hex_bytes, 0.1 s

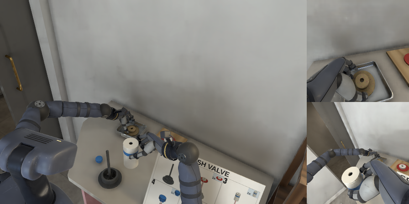R -44 748 647, -84 53 -9, -10 0 99, 32, tips 20 14 124, 14 78 125, 6 45 63, -10 43 56, -22 41 51. L -85 1044 1073, 40 91 -14, -33 0 -94, 46, tips 15 -5 124, 15 -88 125, 6 -43 74, -10 -40 66, -22 -40 59. Base. Camera 1078, 3 63 78, 100 -4 0

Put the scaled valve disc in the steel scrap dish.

800800800800800800D288008008008008008008008008008008008008008008007F980379E800800800867800800800800800800800800800800800800800800800800800800
